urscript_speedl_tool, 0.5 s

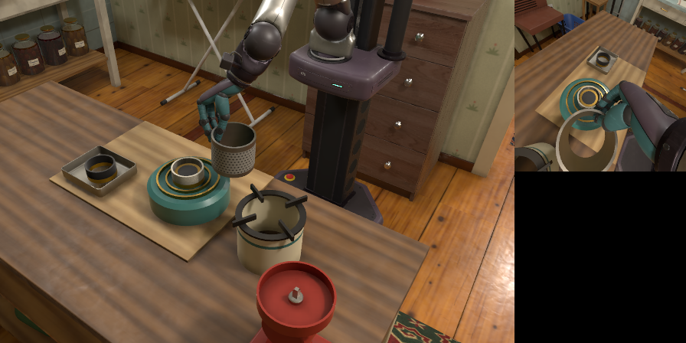R -88 580 849, 1 92 -40, -89 19 41, 0, tips 15 38 124, 21 52 126, 4 53 124, -12 47 121, -28 50 109. Camera 771, 1 63 78, 100 -2 0

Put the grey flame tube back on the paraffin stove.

speedl(in_tool([0.066, 0.138, -0.026, -0.14, 0.04, 0.22]), a=5)
rq_move(255)
set_thumb([0.000, 0.000, 0.000])
set_index([0.000, 0.000, 0.000])
set_middle([0.000, 0.000, 0.000])
set_ring([0.000, 0.000, 0.000])
set_little([0.000, 0.000, 0.000])
